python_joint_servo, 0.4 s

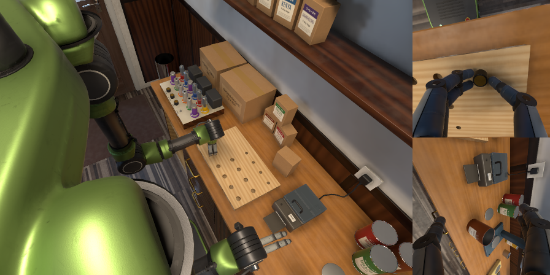R joints 5 -29 141 0 -109 0, 362 -248 206, 68 -7 -73, 73 -8 68, 126, tips 0 -75 146, 12 74 147, -12 74 147. L joints -2 -8 100 -35 -85 -100, 424 263 42, -1 -7 -100, 23 97 -7, 25, tips 0 22 146, 12 -21 146, -12 -21 147. Torso joints 781. Base. Camera 143 -291 996, 25 53 -81, 90 -44 -2
right.servo_j([0.096, -0.510, 2.458, 0.001, -1.899, 0.007])
right.gripper.move(0.126)
right.move_thumb(0.000, -0.075, 0.146)
right.move_index(0.012, 0.074, 0.147)
right.move_middle(-0.012, 0.074, 0.147)
left.servo_j([-0.036, -0.137, 1.738, -0.619, -1.477, -1.747])
left.gripper.move(0.025)
left.move_thumb(0.000, 0.022, 0.146)
left.move_index(0.012, -0.021, 0.146)
left.move_middle(-0.012, -0.021, 0.147)
torso.move(0.781)
base.move(0.000, 0.000, 0.000)

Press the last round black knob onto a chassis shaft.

left.servo_j([-0.038, -0.138, 1.734, -0.620, -1.472, -1.743])
left.gripper.move(0.005)
left.move_thumb(0.000, 0.018, 0.146)
left.move_index(0.012, -0.018, 0.147)
left.move_middle(-0.012, -0.014, 0.147)
